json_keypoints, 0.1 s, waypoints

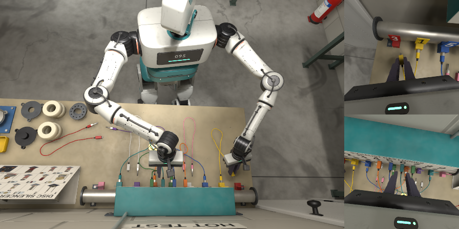R 624 -141 271, 36 -6 -93, -18 -98 -1, 29. L 667 236 86, 43 4 -90, 10 -100 0, 15. Base. Camera 657 -198 1214, -30 14 -94, 17 98 9
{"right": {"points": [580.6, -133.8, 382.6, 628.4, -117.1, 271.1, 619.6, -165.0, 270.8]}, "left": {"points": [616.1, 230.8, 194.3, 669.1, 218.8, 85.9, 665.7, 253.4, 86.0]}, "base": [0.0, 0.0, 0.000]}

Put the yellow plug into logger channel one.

{"right": {"points": [580.9, -133.4, 382.1, 628.7, -116.7, 270.6, 620.0, -164.6, 270.3]}, "left": {"points": [605.0, 173.4, 268.1, 656.4, 165.4, 159.5, 655.8, 185.5, 159.6]}, "base": [-0.6, 0.0, -0.001]}
